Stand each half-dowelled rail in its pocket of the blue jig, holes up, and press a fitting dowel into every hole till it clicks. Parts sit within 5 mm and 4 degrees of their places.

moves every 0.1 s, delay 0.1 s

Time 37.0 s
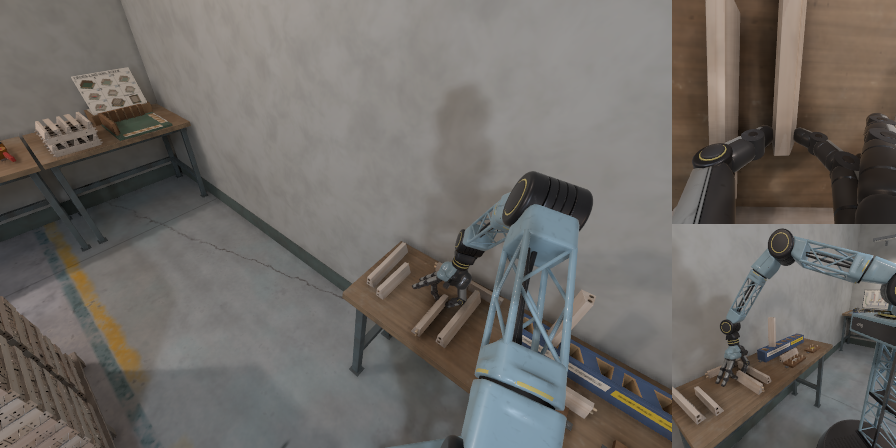C540 R608745435486599491427496569023t500475675i530609670m500522677r470609670e603585369

R489447488502499497500t500512496i500497502m500481493r500497502
R485448484502499497500i500495503m500482493r500495503
R481451480502499497500t500511496m500483494
R477453477502499497500i500498501m500484494r500498501
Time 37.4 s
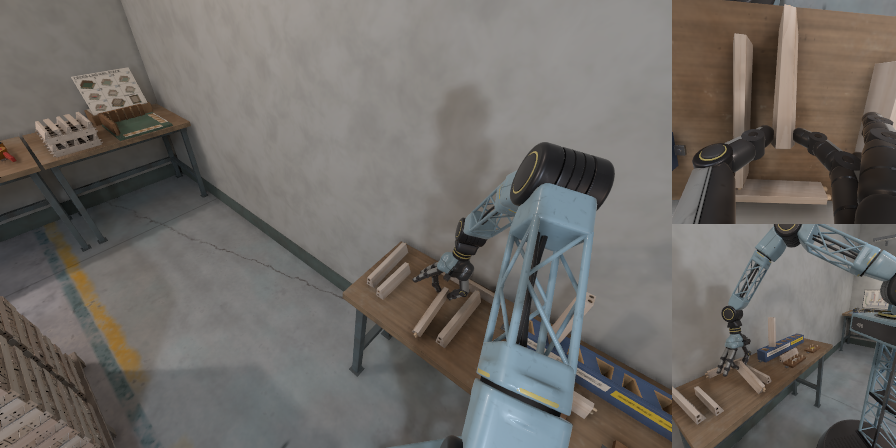C540 R604724430491599495426496567022t500476675i530605672m500521677r470605672e596563361

R474458473502499497500i500498501r500498501
R472463470502499496500i500498501r500498501
R470471469501499496500
R471477471501499497500
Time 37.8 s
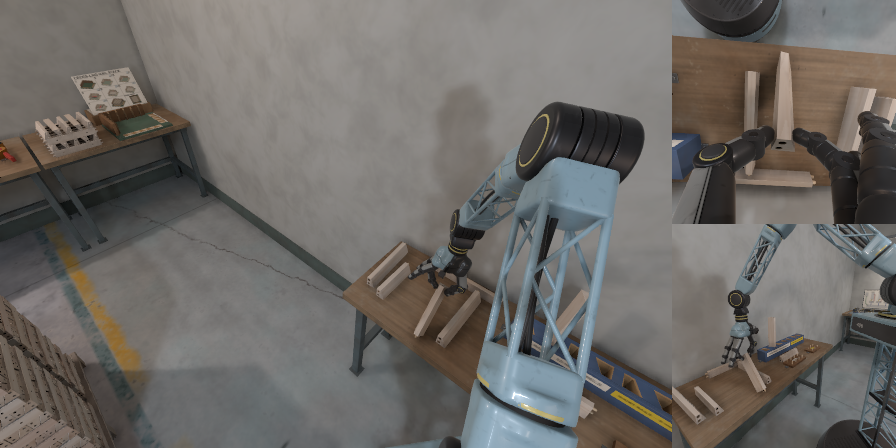C540 R593708419496600499425498566020t500476675i530602673m500520677r470603673e584545350

R482482479500500498500t500510497i500498501m500485495r500498501
R497481488500500499500
R514472496
R529462498
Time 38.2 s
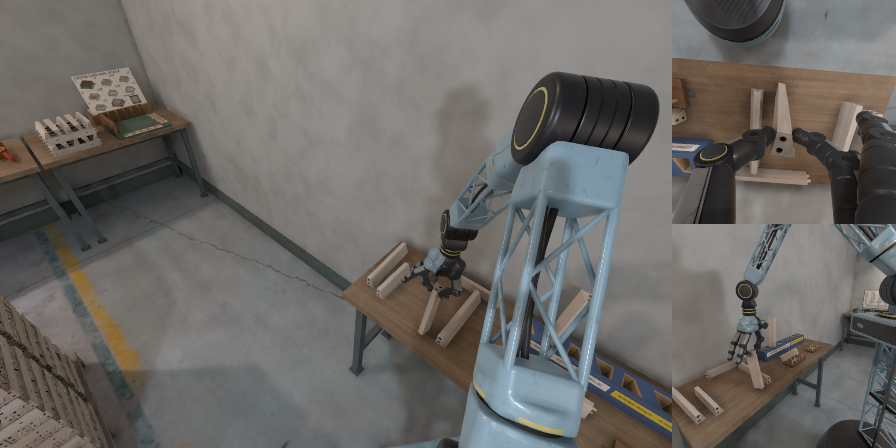C540 R587701411499600501425499566019t500477675i530601674m500519677r470601674e579538345

R544459495499499500500t500510497i500498501r500498501
R554463490500498500500
R562471485500497500500
R565479479500496500500
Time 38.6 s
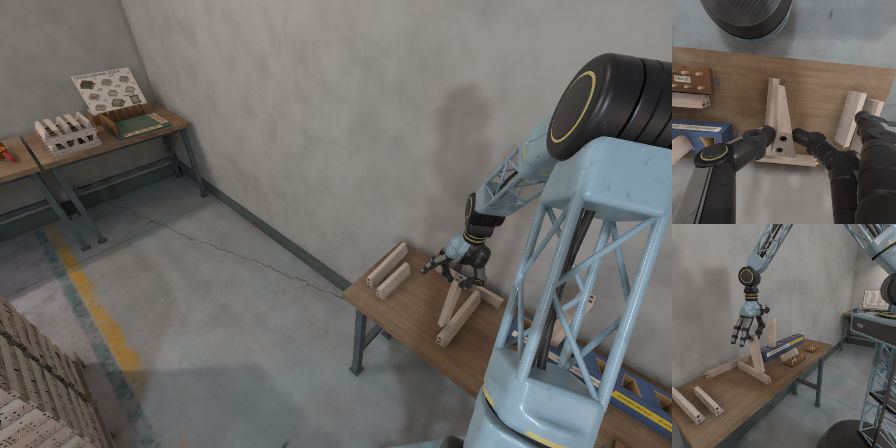C540 R606685408499600501424499564019t500477675i530599675m500520677r470599675e587530330

R566488475499495500500
R566493473499495500500
R565496470500494500500
R564497467500494500500
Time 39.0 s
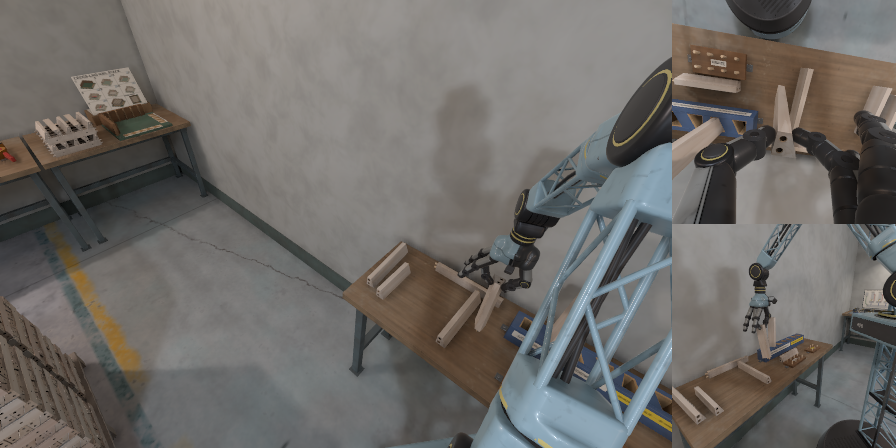C540 R633680398499600500419499559019t500477675i530599675m500520677r470599675e599530322

R562497464500494499500
R560497462500494499500
R559496460500494499500
R559496458500495500500
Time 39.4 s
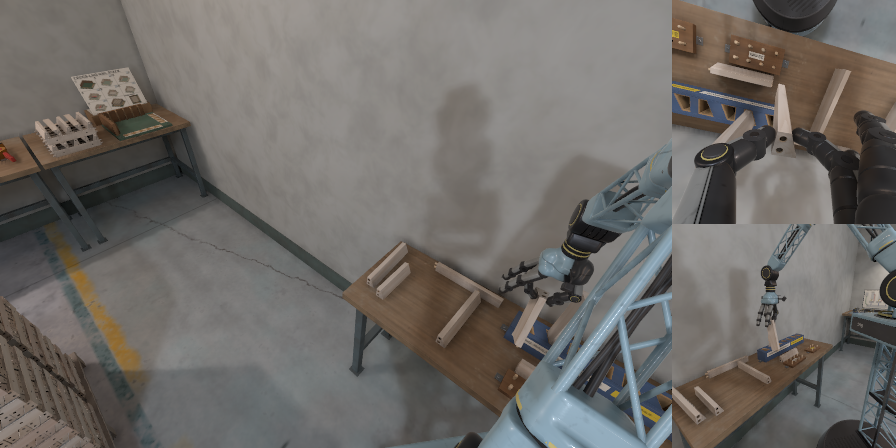C540 R655679385499600500415499552019t500477675i530599675m500520677r470599675e607531315

R558497458500496500500
R558498458500497500500
R558499459
R560500461
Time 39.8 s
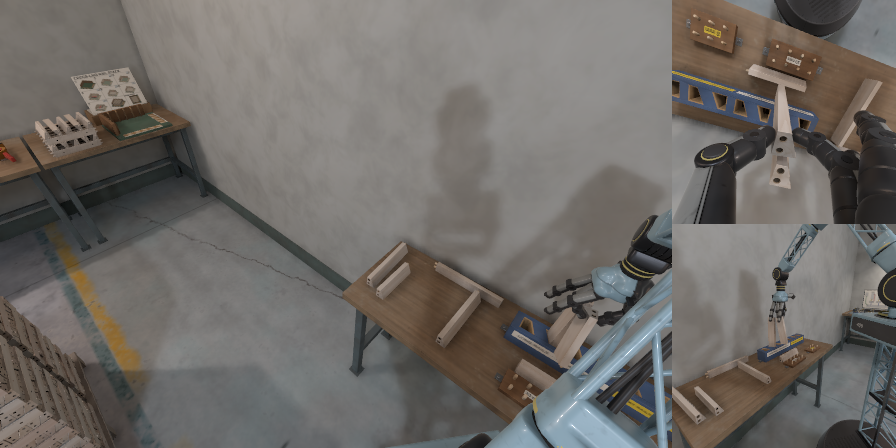C540 R679678368499600501411499546019t500477675i530599675m500520677r470599675e618534305

R561500463
R562500466500501499500
R565499470500502499500
R567498475499503499500
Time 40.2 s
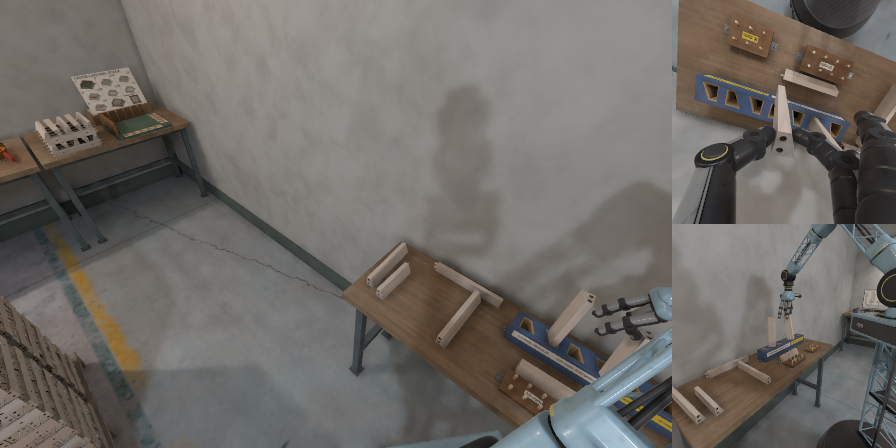C540 R704678353499600501411499546019t500477675i530599675m500520677r470599675e629540298

R568497481499503499500
R565495486500503499500
R553494490500503499500
R538496494
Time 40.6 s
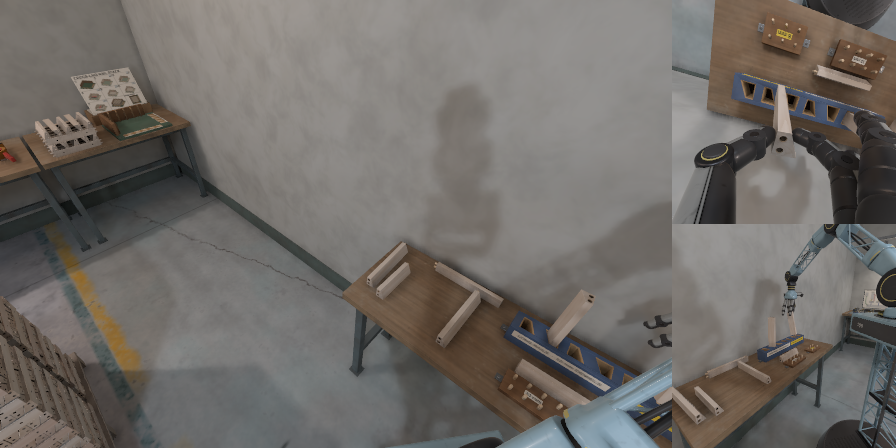C540 R731676344499600500413499550019t500477675i530599675m500520677r470599675e643552296

R520503499
R508509502
R501510501
R500505501
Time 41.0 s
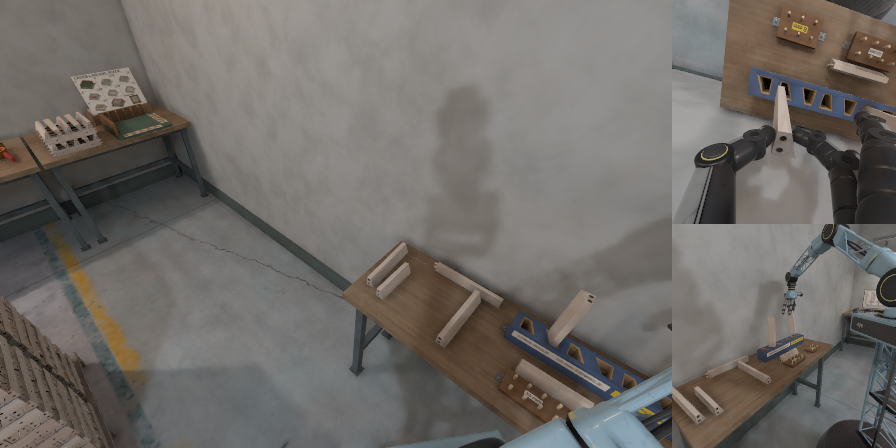C540 R742678342499600500414499551019t500477675i530599675m500520677r470599675e649560296

R499501501
R500500501
hold
hold
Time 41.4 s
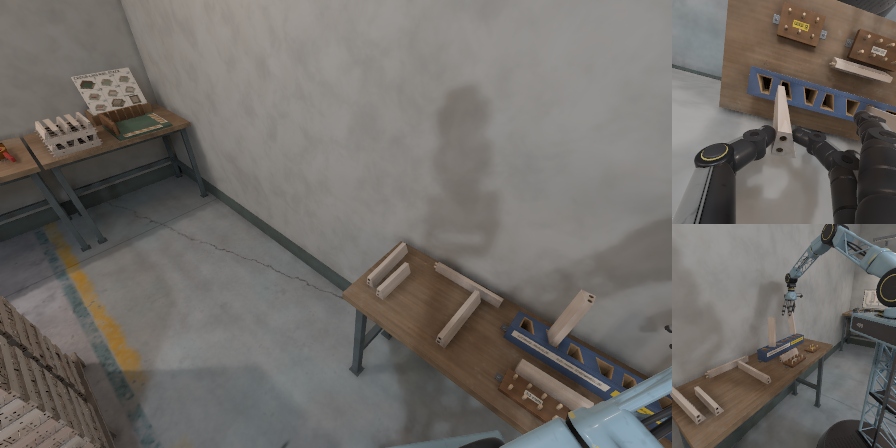C540 R742679343500600500414500551019t500477675i530599675m500520677r470599675e649561296

R499500499501501500500
R499502499501501501500
R500504499501500502500
R500507500502500503500
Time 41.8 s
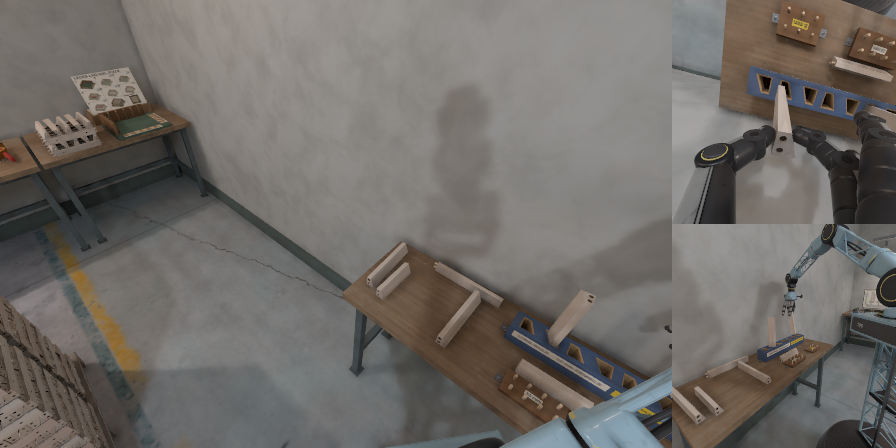C540 R742680343499600501415499552019t500477675i530599675m500520677r470599675e650561296

R500509499
R500511499501500502500
R500513500
R499517499
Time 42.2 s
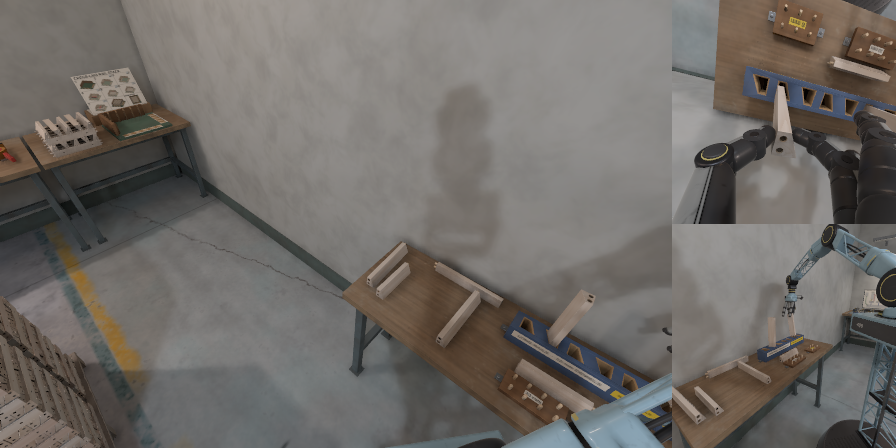C540 R742683342496600502415495552019t500477675i530599675m500520677r470599675e652564295

R495512492
R491505486
R489501482
R489504483
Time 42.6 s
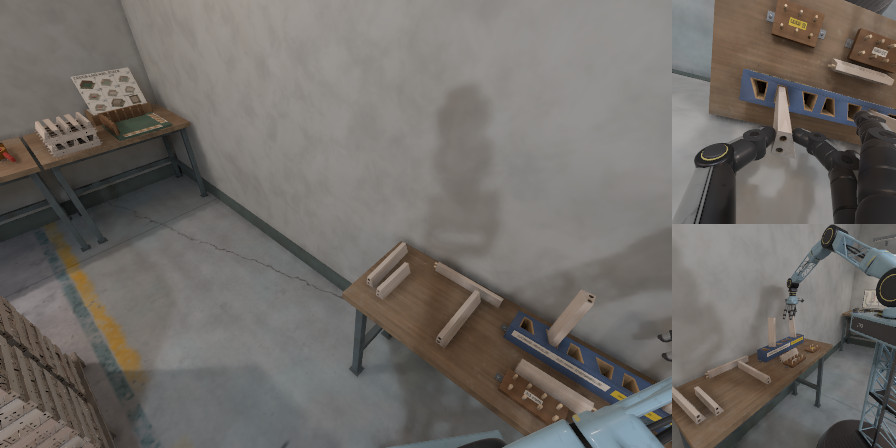C540 R740688340495600502415495552019t500477675i530599675m500520677r470599675e652564294

R493503489
R497500495
hold
hold
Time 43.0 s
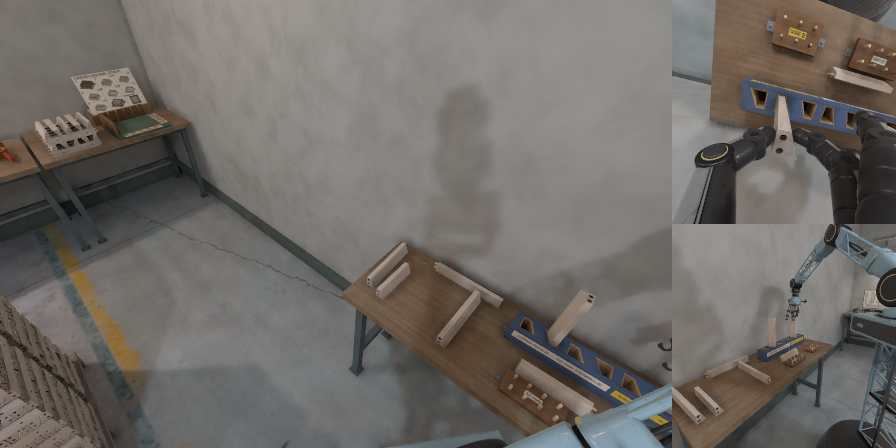C540 R737689335496600503415495552019t500478675i530599675m500520677r470599675e651561291

R500507500500500499500
R499515500499500498500
R499521500498500497500
R499521501498500497500
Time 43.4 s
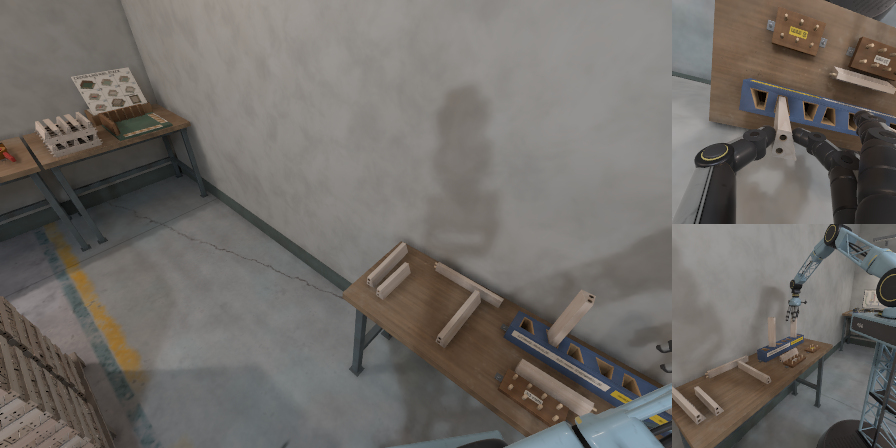C540 R737692335497600502415496552019t500478675i530599675m500520677r470599675e652562292

R499517500
R499512500499500498500t500508497i500499500m500488496r500499500
R500505500t500503499m500496499
Rt500499500i500501500m500501500r500501500
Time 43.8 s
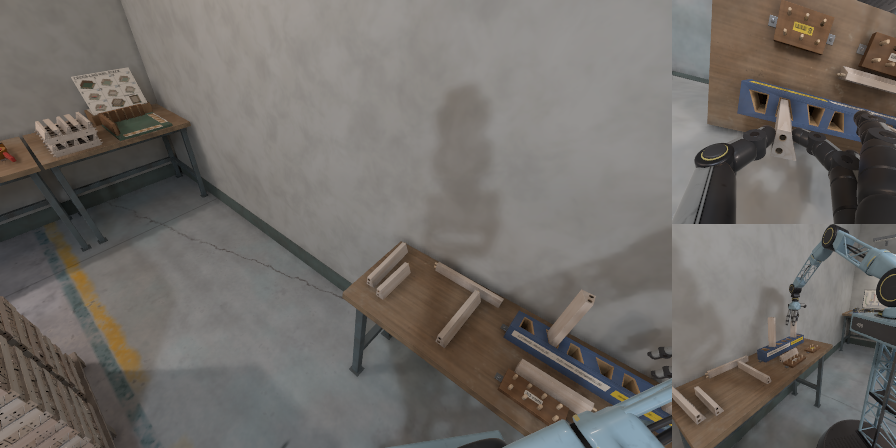C540 R737700335500600500415500552018t500478675i530599675m500519677r470599675e652565294

R500500500i500501500r500501500
R500498500t500499500m500501500
R500490500t500498500
R500483500t500496500m500502500
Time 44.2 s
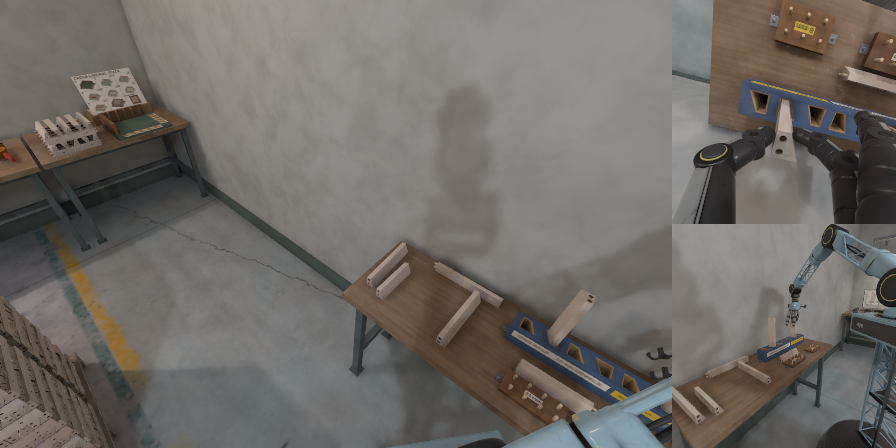C540 R737700335500600500415500552022t500476675i530599675m500522678r470599675e652564294

R499479499t500494500i500508495m500506500r500508495
R496482497500500501500t500498500i500513492m500503500r500513492
R489492490501499502500t500495501i500514491m500505500r500514491
R481502482501498503500t500495501i500514490m500505500r500514490
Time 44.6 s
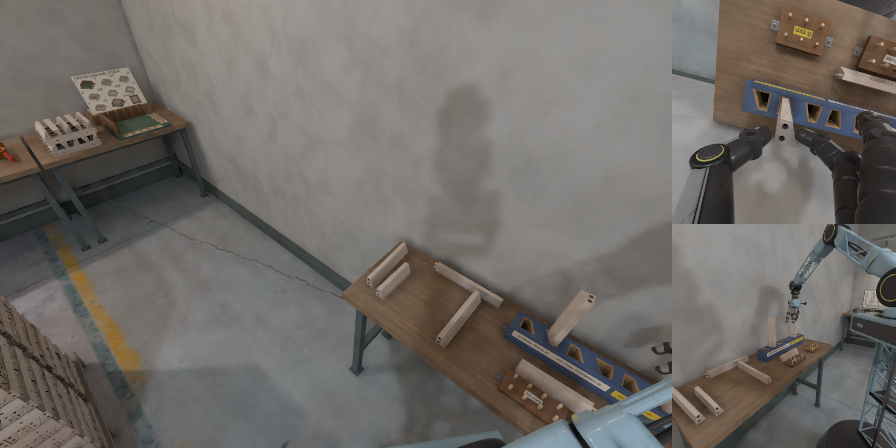C540 R737693335500600500415500552030t500472675i530605672m500525678r470605672e650560293

R474512480501496504500i500513490m500505500r500513490
R469518485501495504500i500511492r500510492
R462529495501493505500i500507494r500507494
R456536503502491505500
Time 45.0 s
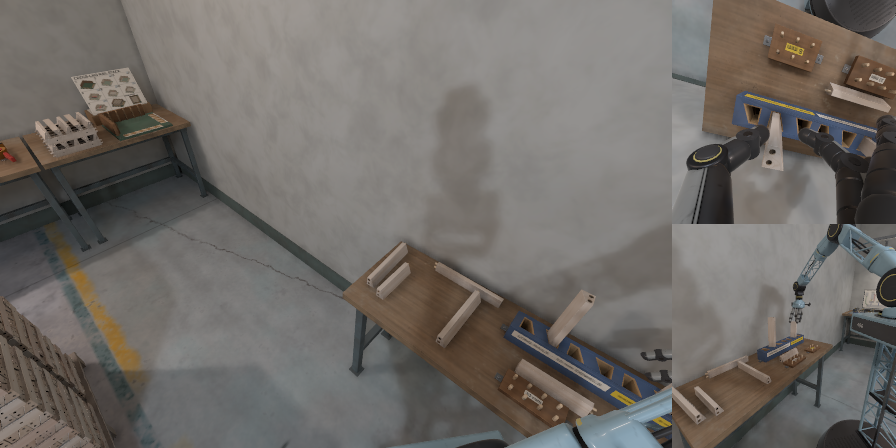C540 R725698328495600501412495547039t500468676i530623659m500530678r470622660e648556287

R451542508502490506500i500501499r500502498
R450543510502490506500i500504496
R449543512503489506500
R451542512503490506500i500504496
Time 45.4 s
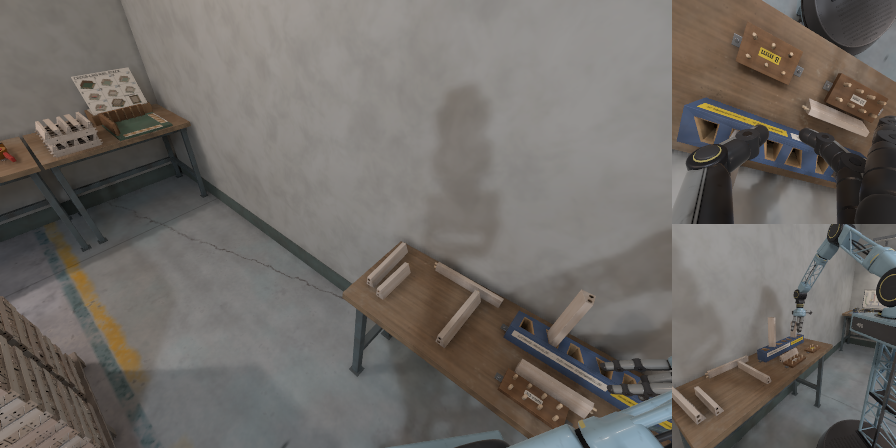C540 R706715331487599503407487534040t500467676i530622660m500531678r470624657e651561288

R459535510503492505500i500504496
R470528508502494503500
R483521507501496502500
R492516506
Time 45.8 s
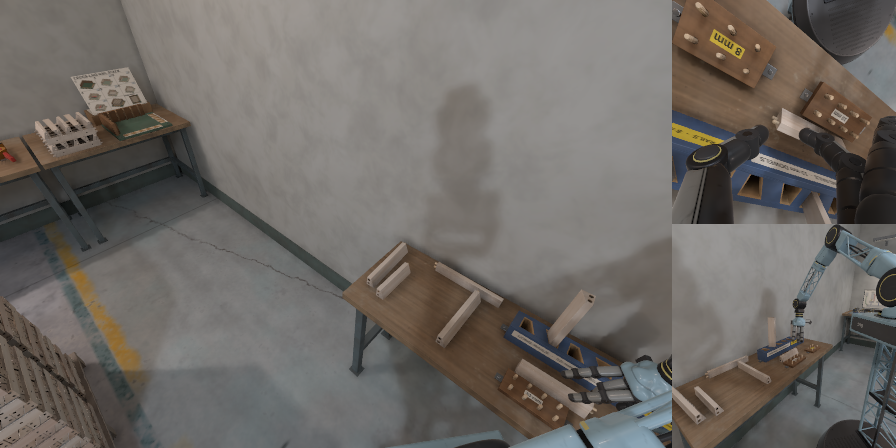C540 R690729335481598504404481523040t500467676i530622659m500531678r470624657e655567290

R499511505
R501506502
R501502501
hold
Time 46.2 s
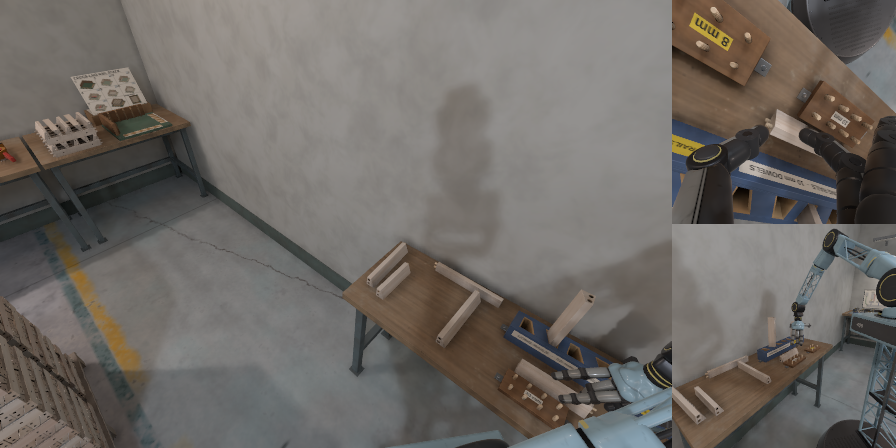C540 R689733337480598504404480522040t500467676i530622659m500531678r470624657e656569291

R500500500
hold
R500501500
R501508498501500500500
R503516497
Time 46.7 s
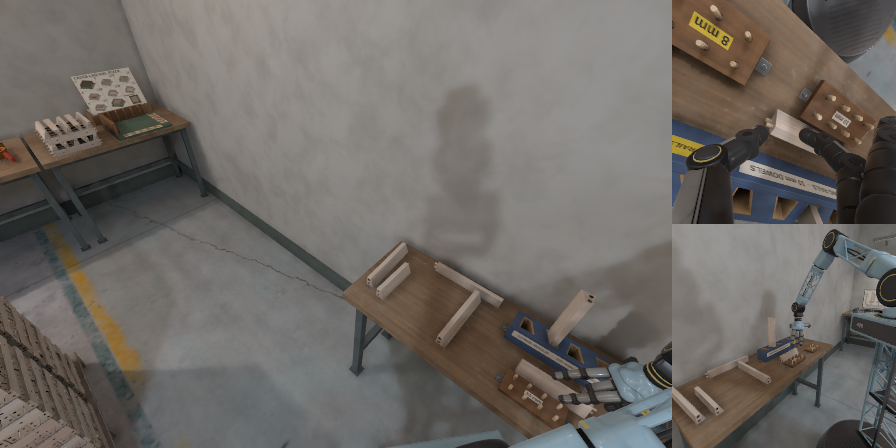C540 R690734337481598504404480522040t500467676i530622659m500531678r470624657e657570291

R502524497
R500526500
R495519504
R491510508
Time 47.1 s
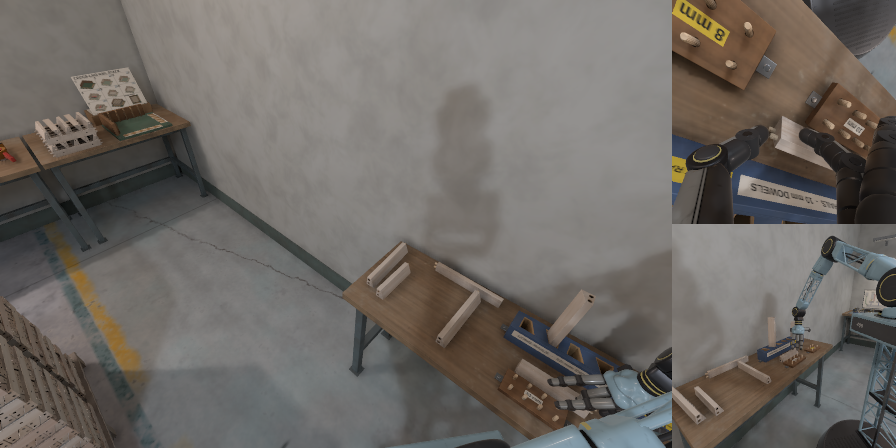C540 R690743336480598505405479522040t500467676i530622659m500531678r470624657e660578292

R485503513
R479501517
R477500520
R477499520
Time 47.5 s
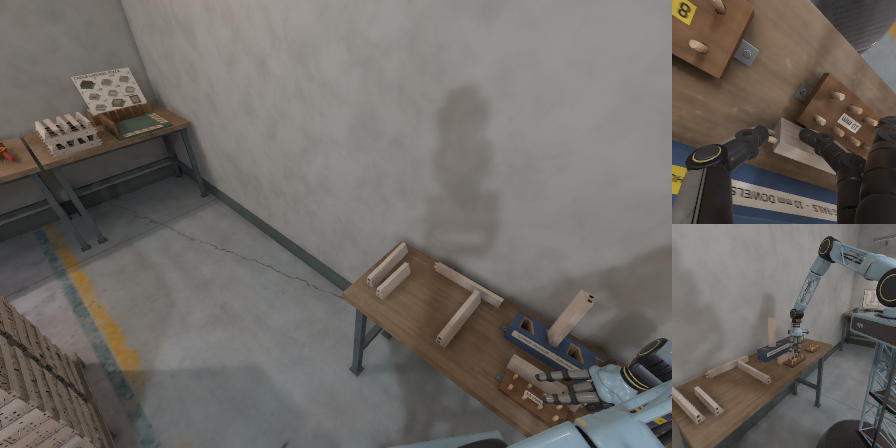C540 R684744342480598505404480522040t500467676i530622659m500531678r470624657e659577296

R478499521
R478500520
R480500518
R483498514
